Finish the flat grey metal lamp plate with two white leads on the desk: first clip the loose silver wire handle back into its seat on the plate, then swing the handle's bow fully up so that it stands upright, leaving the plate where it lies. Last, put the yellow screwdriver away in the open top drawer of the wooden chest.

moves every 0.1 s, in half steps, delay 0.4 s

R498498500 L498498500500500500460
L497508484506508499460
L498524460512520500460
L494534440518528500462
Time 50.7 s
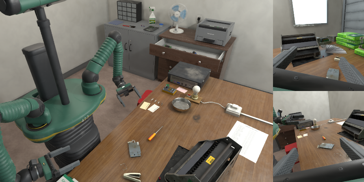C536 R419707402578513561562493422110e360623379 L491701500543507410412527460110e461618571

L487534429520530500500
L481530426522530499500
L477528429522530499500
L477528431522530497500
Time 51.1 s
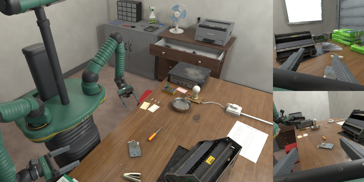C536 R419707402578513561562493422110e360623379 L491704494534512407409529470066e464618569

L482530432520530498500
L484532434520530500500
L485532436522530499500
L485532438522528499500
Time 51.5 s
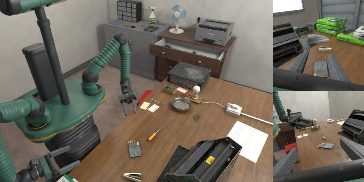C536 R419707402578513561562493422110e360623379 L487711479513527405405532496049e471616558

L485532438522528497500
L485532438520530498500
L487530437520530498500
L487530437522530499500
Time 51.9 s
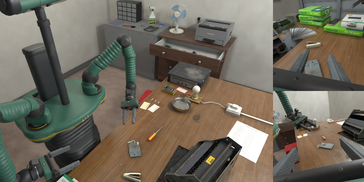C536 R419707402578513561562493422110e360623379 L485719464492541409407531522049e478615545

L485530438522530499500
L485532440520530498500
L488532441520528498500
L488530441520528498500
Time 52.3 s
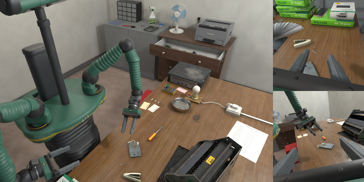C536 R419707402578513561562493422110e360623379 L482726451474554420415527545049e482616530

L490530441522530497500
L489530439522530497500
L489530439520530498500
L490530441520528498500
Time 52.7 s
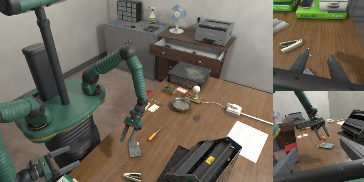C536 R419707402578513561562493422110e360623379 L479733438458565436427518566049e484619512

L490530443520528500500
L491520459514522499500
L496508482506510499500
hold
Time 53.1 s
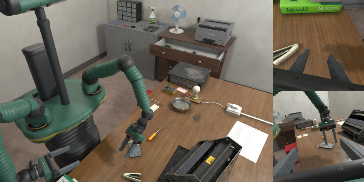C536 R419707402578513561562493422110e360623379 L478740424447573458445507583049e482626492

hold
hold
hold
hold
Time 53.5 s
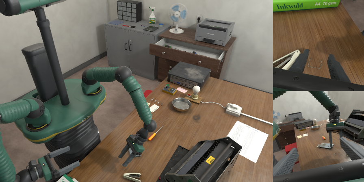C536 R419707402578512561562493422110e360623379 L476744417442576472455499590049e480636479

L500496502
L500494502
hold
hold
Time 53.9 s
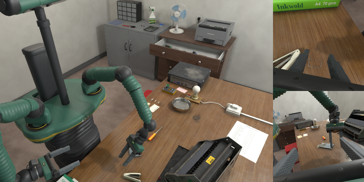C536 R419707402578512561562493422110e360623379 L476744417442576471455500589049e480636479

L498504502
L492532500500498500500
L487560497500494500500
L489558498
L496540501
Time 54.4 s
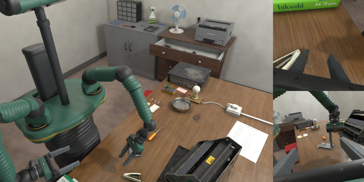C536 R419707402578512561562493422110e360623379 L476744417442576471455500589049e480635479

L500524502
R499496504 L500514502
hold
hold
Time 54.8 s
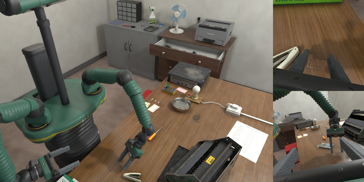C536 R419707402578512561562493422110e360623379 L475752416443576470453500588049e481642477

hold
L500502502502500500497
L500498502
L499498504502500500497
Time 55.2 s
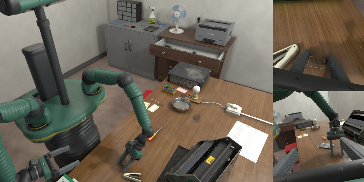C536 R419707402578512561562493422110e360623379 L475756416443576469453500588049e482645477

hold
L499498504500500500497
hold
L499498504500500500497
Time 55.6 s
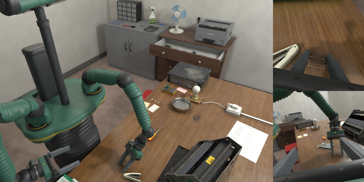C536 R419707402578512561562493422110e360623379 L475756416443577470453500588044e482644477

hold
hold
L504474511500498500497
L508454519500494500497
L512458520500482500497
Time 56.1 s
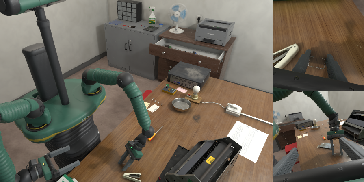C536 R419707402578512561562493422110e360623380 L475756416443577469453500588041e482644477

L514478518500470500497
L516492519500464500497
L519496523500462500497
L519498525500460500497
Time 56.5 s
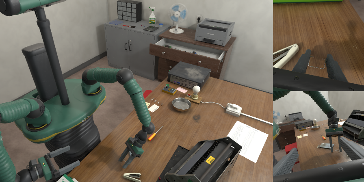C536 R419707402578512561562493422110e360623380 L476751418445577468450500586041e482640479

L519498525500462500497
L521498524500462500497
L521498524500462500497
L521498524498460500497
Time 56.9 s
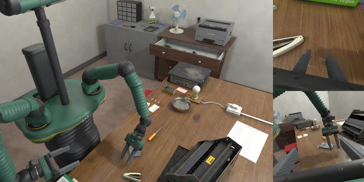C536 R419707402578512561562493422110e360623380 L480750422455577454429500570041e483632486

L519498525498460500500
L521498524500462500500
L521498524500462500500e524512577
L519496525498464500500e522518577
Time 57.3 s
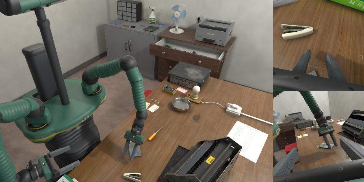C536 R419707402578512561562493422110e360623379 L484750427470577444412500548041e486628496

L514498526498468500500e504498530
L513500524500468500500e481472469
L521498522502464500500
L526498527502464498500
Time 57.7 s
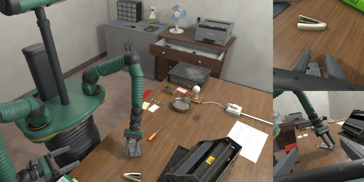C536 R419707402578512561562493422110e360623379 L488750432487577437402500521041e490629511

L528502535500472498500
L523504530500482498500
L512502518
hold
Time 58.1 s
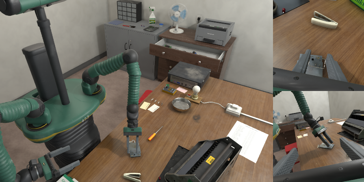C536 R419707402578512561562493422110e360623379 L492750437502577436400499497041e488626510

L498498502500500500497
L498498500500500500497
L498498500500500500497
L500498500500500500497
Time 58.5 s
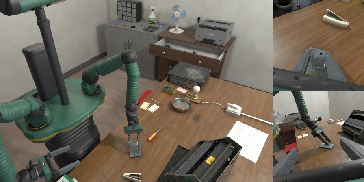C536 R419707402578512561562493422110e360623379 L495751441509576436401501486041e487624507

L500496502500500500497
L498496502500500500497
L498498502500500500497
L498498502500500500497
L500498502500500500497
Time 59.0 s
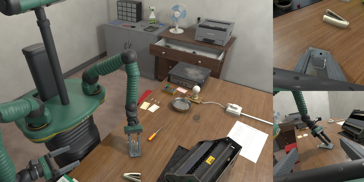C536 R419707402578512561562493422110e360623379 L495751441509577436401501486041e487624507

L500498500500500500497
L498504498
L497512496498502500497
L498512498
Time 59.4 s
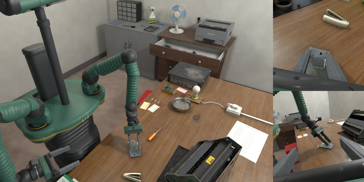C536 R419707402578512561562493422110e360623379 L495751441509577437401501486041e486624507

L500506502502500500500
L500502502516500501500
L498502500531500504500
L498500498540500504500
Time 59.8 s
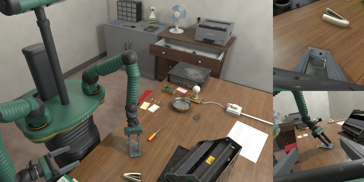C536 R419707402578512561562493422110e360623379 L495753440509576436401500487041e487625506

L498500498542500506500
L500500500540500506500
L500500500540500504500
L500500500540500504500
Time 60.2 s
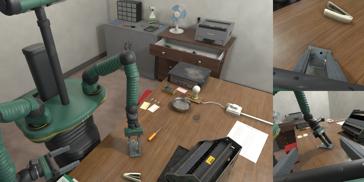C536 R419707402578513561562493422110e360623379 L495754440507585448401500487041e485623502

L498500500540500504500
L498498502533500503500
L498498502525500503500
L500498502513500501500
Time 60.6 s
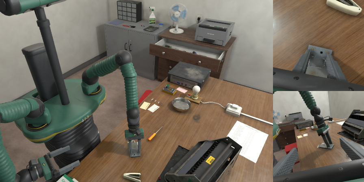C536 R419707402578512561562493422110e360623379 L495755440504597474401500487041e480620495

hold
hold
hold
L498498502500500500497
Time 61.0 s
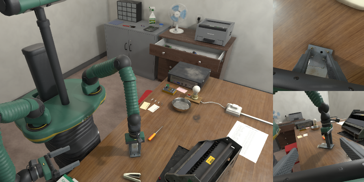C536 R419707402578512561562493422110e360623379 L495755440501600496401501487041e478624488

L498498502500500500506
hold
hold
hold
hold
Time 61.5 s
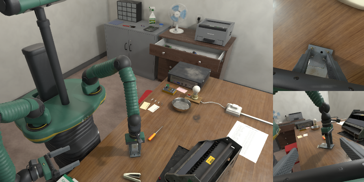C536 R419707402578512561562493422110e360623379 L495755440501600496401501487041e478624487

hold
L500492502
L500482502
L500478502
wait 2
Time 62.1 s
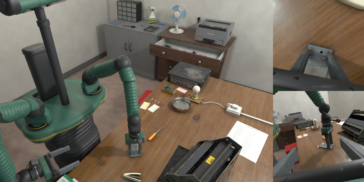C536 R419707402578512561562493422110e360623379 L495755440501600497401501487047e478624487

hold
L500498502496500499466
L498498502494500499500
L498496502492500500500
